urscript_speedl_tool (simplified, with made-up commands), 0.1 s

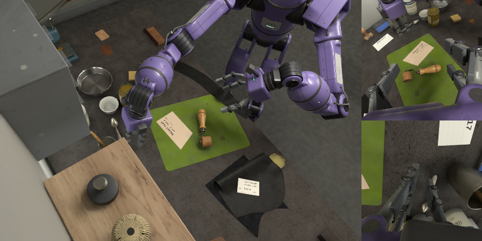R -102 1099 586, -15 99 -7, -90 -16 -40, 23. L 230 940 679, -79 61 2, 3 0 100, 100. Camera 1148, 7 85 52, 100 -8 0

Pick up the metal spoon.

right: speedl(in_tool([-0.075, 0.080, 0.029, -0.07, -0.02, 0.01]), a=5)
right: rq_move(210)
left: speedl(in_tool([0.000, 0.001, 0.001, 0.00, 0.00, 0.00]), a=5)
left: rq_move(56)
